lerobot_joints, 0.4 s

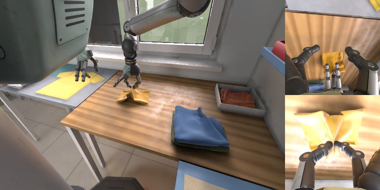R joints 71 30 -99 93 -69 -18 67, 492 -128 81, 4 3 -100, 10 99 3, 0, tips 0 -8 143, 23 104 128, 0 10 145, -23 102 129. L joints 92 28 -116 97 -57 -1 -39, 530 112 159, 4 -12 -99, 96 -28 8, 58, tips 0 39 145, 23 -103 129, 0 -37 147, -23 -103 129. Torso joints 835. Base. Camera -160 -244 482, 81 8 -58, 6 -100 -5
{"right_j1.pos": 71.2, "right_j2.pos": 29.8, "right_j3.pos": -99.5, "right_j4.pos": 93.0, "right_j5.pos": -69.1, "right_j6.pos": -18.4, "right_j7.pos": 66.9, "right_grip.pos": 0, "right_thumb_x.pos": 0.0, "right_thumb_y.pos": -8.0, "right_thumb_z.pos": 143.4, "right_index_x.pos": 23.0, "right_index_y.pos": 103.5, "right_index_z.pos": 127.9, "right_middle_x.pos": 0.0, "right_middle_y.pos": 9.7, "right_middle_z.pos": 145.5, "right_ring_x.pos": -23.0, "right_ring_y.pos": 102.3, "right_ring_z.pos": 129.4, "left_j1.pos": 92.3, "left_j2.pos": 28.1, "left_j3.pos": -116.1, "left_j4.pos": 96.7, "left_j5.pos": -57.5, "left_j6.pos": -0.8, "left_j7.pos": -39.0, "left_grip.pos": 46, "left_thumb_x.pos": 0.0, "left_thumb_y.pos": 38.5, "left_thumb_z.pos": 145.1, "left_index_x.pos": 23.0, "left_index_y.pos": -102.6, "left_index_z.pos": 128.9, "left_middle_x.pos": 0.0, "left_middle_y.pos": -37.2, "left_middle_z.pos": 146.5, "left_ring_x.pos": -23.0, "left_ring_y.pos": -102.6, "left_ring_z.pos": 129.1, "t1.pos": 835.2, "forward.pos": 0.0, "left.pos": 0.0, "turn_left.pos": 0.0}

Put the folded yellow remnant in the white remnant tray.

{"right_j1.pos": 74.3, "right_j2.pos": 32.1, "right_j3.pos": -98.1, "right_j4.pos": 98.0, "right_j5.pos": -71.6, "right_j6.pos": -17.8, "right_j7.pos": 70.2, "right_grip.pos": 0, "right_thumb_x.pos": 0.0, "right_thumb_y.pos": -3.0, "right_thumb_z.pos": 140.9, "right_index_x.pos": 23.0, "right_index_y.pos": 103.6, "right_index_z.pos": 127.8, "right_middle_x.pos": 0.0, "right_middle_y.pos": 1.3, "right_middle_z.pos": 141.7, "right_ring_x.pos": -23.0, "right_ring_y.pos": 104.9, "right_ring_z.pos": 126.8, "left_j1.pos": 92.3, "left_j2.pos": 28.1, "left_j3.pos": -116.1, "left_j4.pos": 96.7, "left_j5.pos": -57.5, "left_j6.pos": -0.8, "left_j7.pos": -39.0, "left_grip.pos": 46, "left_thumb_x.pos": 0.0, "left_thumb_y.pos": 38.9, "left_thumb_z.pos": 145.2, "left_index_x.pos": 23.0, "left_index_y.pos": -101.8, "left_index_z.pos": 128.9, "left_middle_x.pos": 0.0, "left_middle_y.pos": -36.8, "left_middle_z.pos": 146.5, "left_ring_x.pos": -23.0, "left_ring_y.pos": -101.7, "left_ring_z.pos": 129.1, "t1.pos": 835.4, "forward.pos": 0.0, "left.pos": 0.0, "turn_left.pos": 0.0}
